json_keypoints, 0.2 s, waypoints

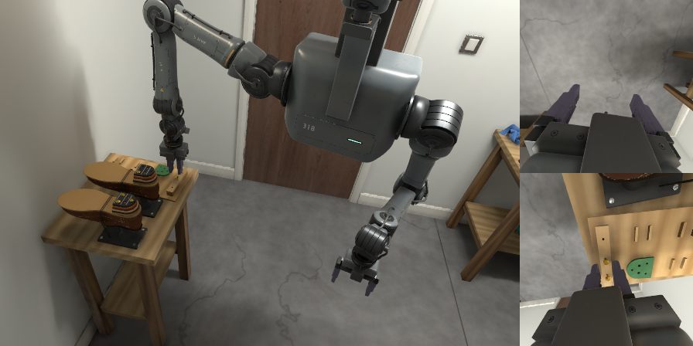R 77 -550 89, 0 0 -100, 23 -97 0, 25. L 260 188 78, 0 0 -100, 0 -100 0, 94. Base. Camera 956 88 1014, -72 -24 -65, -39 92 9
{"right": {"points": [76.6, -549.8, 208.8, 71.7, -528.1, 88.8, 81.9, -571.9, 88.8]}, "left": {"points": [259.9, 187.7, 198.5, 259.9, 130.7, 78.5, 259.9, 244.7, 78.5]}, "base": [0.0, 0.0, 0.000]}

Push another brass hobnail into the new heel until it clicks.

{"right": {"points": [75.2, -549.6, 205.9, 70.2, -528.0, 85.8, 80.4, -571.8, 86.0]}, "left": {"points": [260.0, 187.7, 198.3, 260.1, 130.7, 78.3, 260.0, 244.7, 78.3]}, "base": [-0.1, 0.0, 0.000]}
